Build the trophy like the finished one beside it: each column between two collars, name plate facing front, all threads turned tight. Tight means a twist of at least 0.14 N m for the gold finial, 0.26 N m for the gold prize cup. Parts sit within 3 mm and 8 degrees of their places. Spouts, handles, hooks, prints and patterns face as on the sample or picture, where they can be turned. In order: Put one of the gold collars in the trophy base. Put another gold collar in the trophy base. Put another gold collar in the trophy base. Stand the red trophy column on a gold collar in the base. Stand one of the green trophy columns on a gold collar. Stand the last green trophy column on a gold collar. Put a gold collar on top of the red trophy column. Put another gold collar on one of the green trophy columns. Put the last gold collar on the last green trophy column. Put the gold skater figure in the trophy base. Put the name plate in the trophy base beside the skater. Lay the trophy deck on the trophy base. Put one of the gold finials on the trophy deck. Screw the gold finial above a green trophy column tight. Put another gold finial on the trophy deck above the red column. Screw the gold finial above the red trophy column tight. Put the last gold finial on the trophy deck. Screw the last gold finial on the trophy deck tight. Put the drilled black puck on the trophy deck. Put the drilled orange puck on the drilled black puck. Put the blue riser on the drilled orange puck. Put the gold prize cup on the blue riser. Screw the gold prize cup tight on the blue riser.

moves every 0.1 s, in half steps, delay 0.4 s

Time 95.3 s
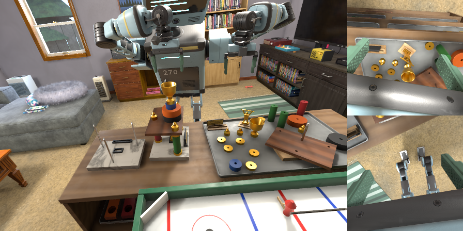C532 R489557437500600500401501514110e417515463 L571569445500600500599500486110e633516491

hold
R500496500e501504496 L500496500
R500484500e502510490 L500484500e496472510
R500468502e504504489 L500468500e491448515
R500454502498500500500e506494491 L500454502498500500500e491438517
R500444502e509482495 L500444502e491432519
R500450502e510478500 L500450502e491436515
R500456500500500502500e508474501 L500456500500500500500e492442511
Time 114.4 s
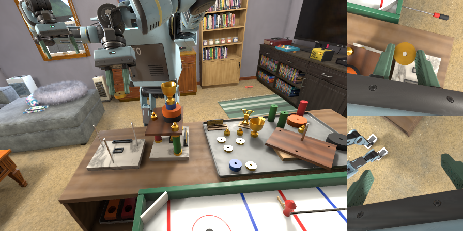C532 R371530448519596482435498424110e312509509 L452550364502587451400500496034e522489424

L444576501
L460578500
L474574502e464542503
L486560501e476530502
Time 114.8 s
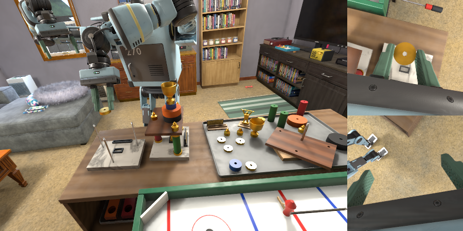C532 R370530448519596482435498424110e312509509 L435564365502587451400500496034e505497421

L494542499
L500524500
hold
hold
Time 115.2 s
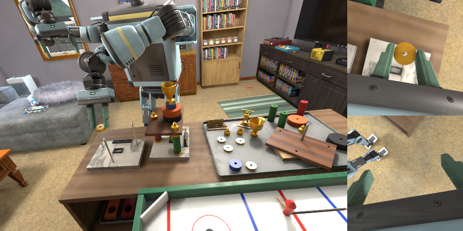C532 R371530448519596482435498424110e312509509 L428580365502587451400500496034e494508422

hold
L500514500
L500524500
L500528500
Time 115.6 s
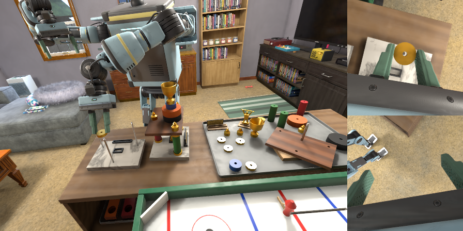C532 R371530448519596482435498424110e312509509 L427584365502587451400500496034e493511422

L500522500
L500520502
L500518502
L500512500
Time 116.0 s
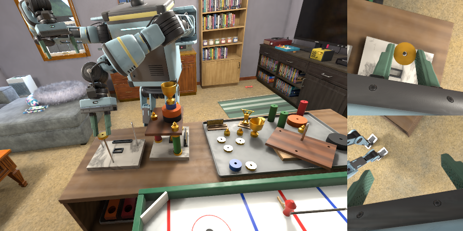C532 R371530448519596482435498424110e312509509 L427588365502587451400500496034e492512422

hold
hold
hold
hold
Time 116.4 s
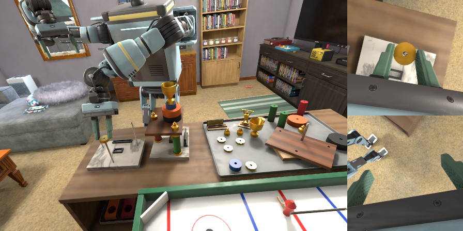C532 R371530448519596482435498424110e312509509 L427592365502587451400500496034e492515422

L500520500
L500544500
L500570500
L500580498e479550510
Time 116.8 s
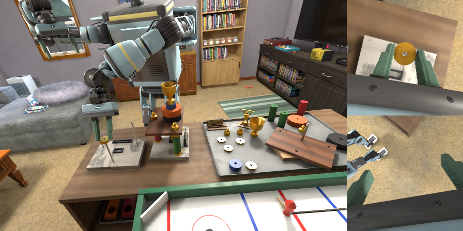C532 R371530448519596482435498424110e312509509 L427592365502587451400500496034e492516422

L500586500e475554514
L500578500
L500564502
L500544500
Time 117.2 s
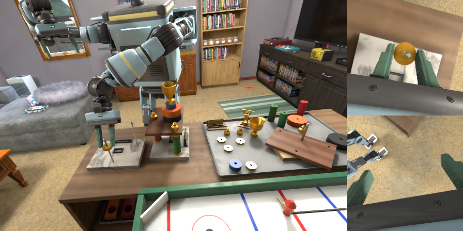C532 R371530448519596482435498424110e312509509 L427603364502587451400500496034e490521422

L500522500
hold
hold
L500500500500500500511
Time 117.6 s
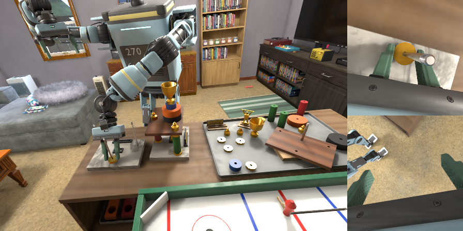C532 R371530448519596482435498424110e312509509 L427618364502587451400500496034e485533425

hold
hold
hold
L500496500
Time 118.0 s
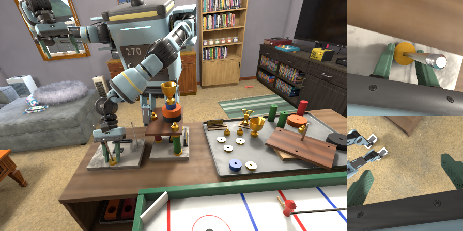C532 R371530448519596482435498424110e312509509 L427620365502587451400500496034e485535426

L500478500
L500456500
L500430500
L502412500e522434484
L504396496e523424486
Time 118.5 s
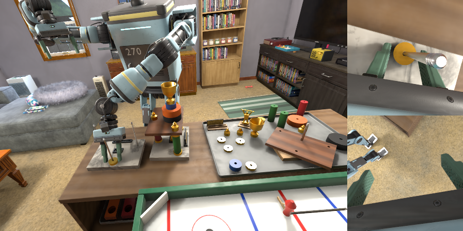C532 R371530448519596482435498424110e312509509 L427620365502587451400500496045e485535426

L512394497e529426489
L529400493e543432488
L547406486e557436489
L568420482e571444490
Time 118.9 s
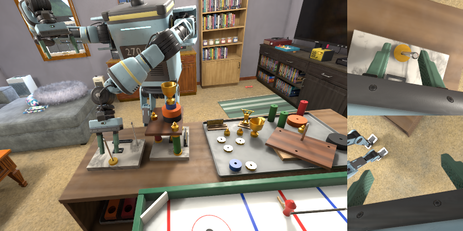C532 R371530448519596482435498424110e312509509 L427606365501587451400500496045e489525423

L580430477e579452495
L591446476e584462500
L594450476500500500505e586466504
L598458481e588472508
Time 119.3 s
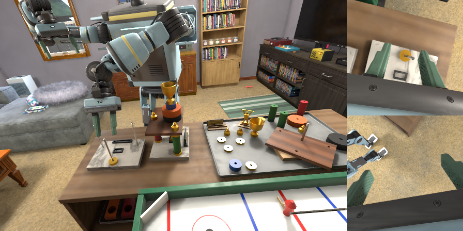C532 R370531448519596482435499424110e312509509 L433584363502587451400500496045e498509420

L602466485e587478512
L606472487e589482516
L607480492e589488520
L609492498e588496526
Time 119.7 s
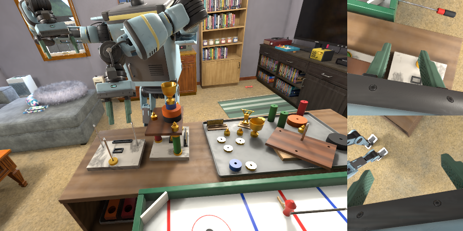C532 R371530448519596482435498424110e312509509 L452571358501587451400499496050e516500420

L608498502
L608510506
L605528513502500498500
L603536517
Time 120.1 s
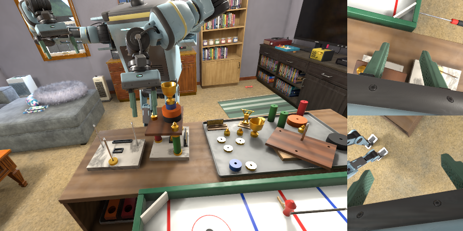C532 R371531448519596482435499424110e311509509 L475565356501587451400499496050e536496424

L597542521
L592552526
L588556530e568544546
L583564534e560542546
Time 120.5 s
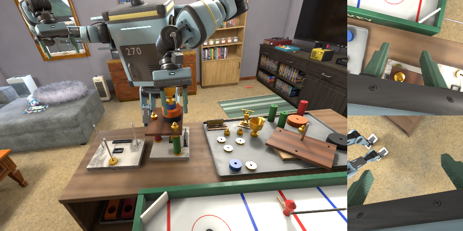C532 R371531448519596482435499424110e312509509 L498567357502587451400500496050e554498431

L577568535e554542547
L573570537e548544548
L571574536
L567580536
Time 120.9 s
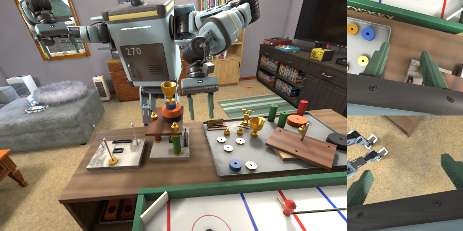C532 R371530448519596482435498424110e312509509 L518577363502587451400500497050e570506440

L559584533
L544588524
L525588512
L510574505
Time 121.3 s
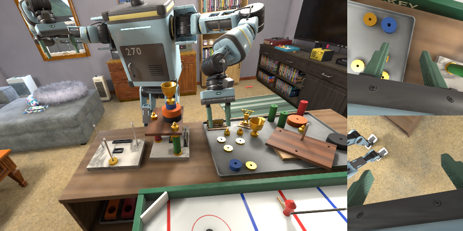C532 R371530448519596481435498424110e312509509 L534593370502587451400500496050e580515450

L502552502
L500526500
hold
hold
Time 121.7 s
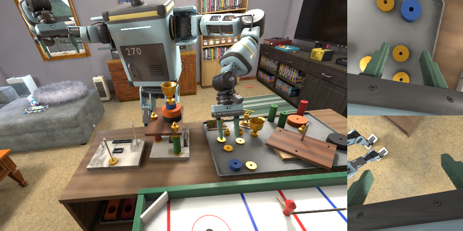C532 R371530448519596482435498424110e312509509 L544612376502587451400501497050e582521453

hold
L500510500
L500520502
L500524502
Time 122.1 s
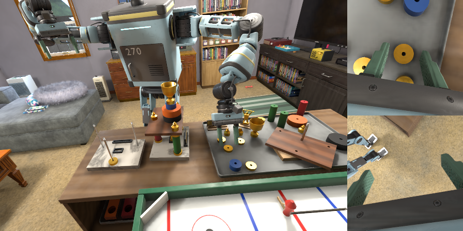C532 R371530448519596482435498424110e312509509 L544619376502587451400501497050e580523451

L500522500
L500514500
L500506500
hold
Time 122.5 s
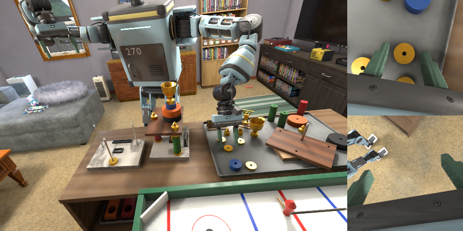C532 R371530448519596482435498424110e312509509 L544621376502587451400501497050e580524450

hold
L500500500500500500482
hold
hold
hold
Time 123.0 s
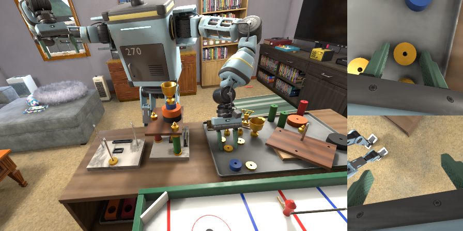C532 R371530448519596482435498424110e312509509 L544624376502587451400501497050e579526449

L500502500
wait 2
L500482500500498500500
L500458500500496500500
L498432498498492500500
L492416497500490500500
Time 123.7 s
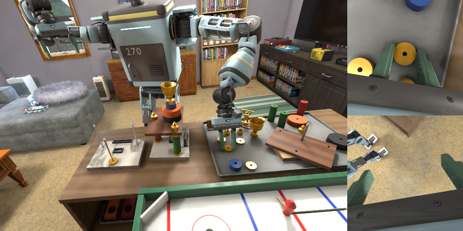C532 R371530448519596482435498424110e312509509 L544624376502587451400501497034e579526449

L481406492500488500500
L467406485500488500500
L452412478500488500500
L440418473500488500500
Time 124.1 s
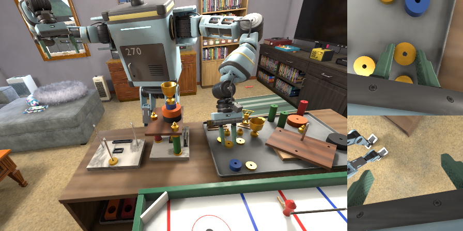C532 R371530448519596482435498424110e312509509 L544616376504587451400501493034e581523452

L436422470502488500500
L434424470502488500500
L432426472500488500500
L430428474500488500500e448466453
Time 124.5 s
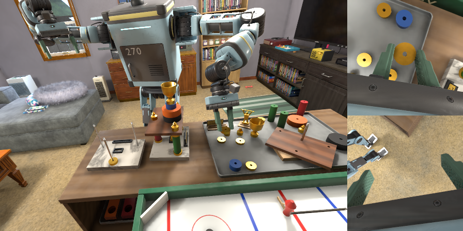C532 R371530448519596482435498424110e312509509 L538596373508587451401500484034e581518452

L426430477500488500500e442462453
L421434483500486500500
L417444491500484500500
L410448496500484500500
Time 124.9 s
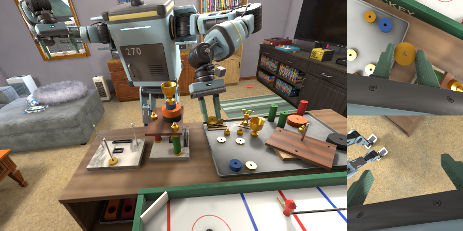C532 R371530448519596482435498424110e312509509 L524579367512587453403500476034e573513442

L405462504500484498500
L403472511500484500500e413480462
L402486521500484500500e414482468
L403498531498484500500e414490472
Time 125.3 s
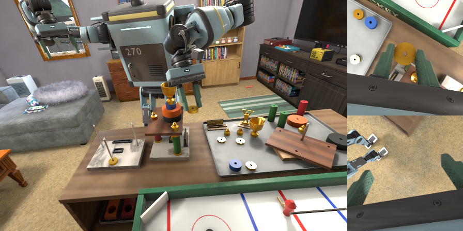C532 R371530448519596482435498424110e312509509 L507565363516587454406500466034e560505433

L406514538500484500500e414502476
L408522542500484500500e415508482
L414532546500486500500e419512487
L417542553500486500500
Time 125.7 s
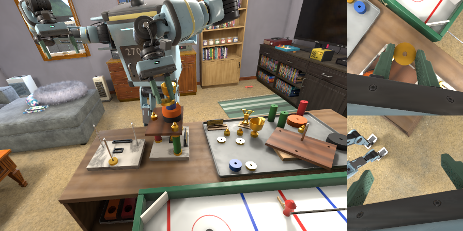C532 R371530448519596482435498424110e312509509 L486559365522587457411500454034e541501424

L425546554500486500500
L429552554500488500500
L444562543500490502500
L459570532500490502500
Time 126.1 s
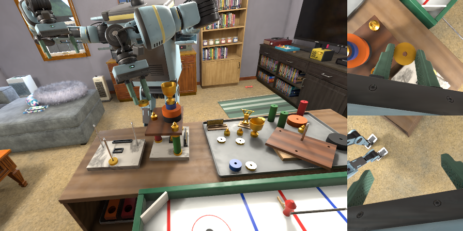C532 R371530448519596482435498424110e312509509 L466563375527587459417500444034e523502420

L478562518500492500500
L491546507500494500500e480522500
L500524500
hold
